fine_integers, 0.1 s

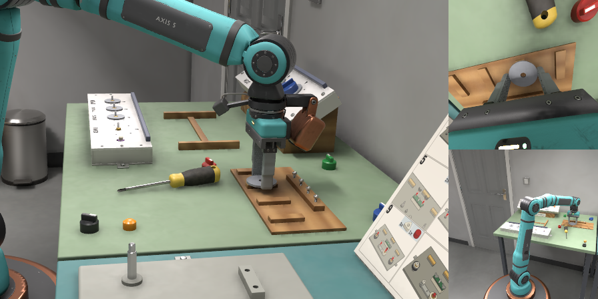R 734 -114 27, 0 0 -100, -33 95 0, 57. Base. Camera 774 -1249 448, -10 95 -31, 99 11 4
73424,-11364,2722,5173,-30947,7,5659,0,0,0

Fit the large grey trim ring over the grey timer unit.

71954,-10489,4764,5176,-30963,25,4661,8,15,1
